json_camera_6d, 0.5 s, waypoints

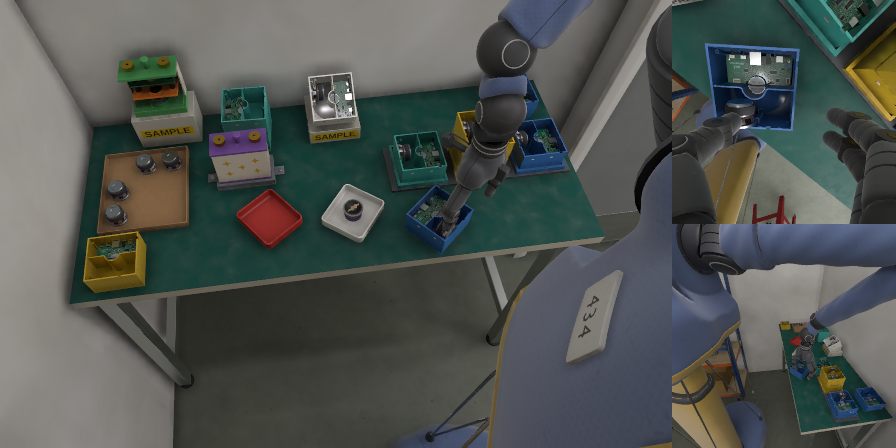R 266 -42 1081, 0 53 85, 67 -63 39, 98, tips 0 -61 176, 15 59 178, -15 59 178. Base. Camera 980, -1 -52 -85
{"arm": {"position": [0.266, -0.042, 1.081], "rotation": [-0.738, -0.571, 0.359, 0.675, -0.628, 0.387], "gripper": 0.098, "thumb": [0.000, -0.061, 0.176], "index": [0.015, 0.059, 0.178], "middle": [-0.015, 0.059, 0.178]}, "base": [0.000, 0.000, 0.000]}

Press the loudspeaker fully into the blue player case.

{"arm": {"position": [0.273, -0.029, 1.105], "rotation": [-0.737, -0.572, 0.360, 0.676, -0.635, 0.376], "gripper": 0.098, "thumb": [0.000, -0.060, 0.177], "index": [0.015, 0.060, 0.178], "middle": [-0.015, 0.060, 0.177]}, "base": [0.000, 0.000, 0.000]}
